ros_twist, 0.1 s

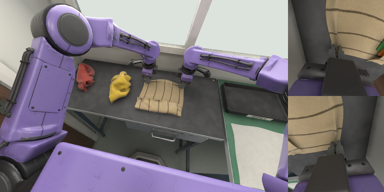R 564 -109 814, 1 0 -100, 100 -1 1, 8. L 559 84 814, 1 0 -100, -100 2 -1, 10. Base. Head 12 58. Camera 117 14 1358, 52 11 -85, 21 -98 0

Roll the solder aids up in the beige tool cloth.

right_twist: {linear: {x: -0.010, y: 0.001, z: 0.000}, angular: {x: 0.00, y: 0.00, z: 0.00}}
right_gripper: {position: 0.005}
left_twist: {linear: {x: -0.013, y: 0.000, z: 0.000}, angular: {x: 0.00, y: 0.00, z: 0.00}}
left_gripper: {position: 0.007}
cmd_vel: {linear: {x: 0.000, y: 0.000}, angular: {z: 0.00}}
head: {pan: 0.00, tilt: 0.00}
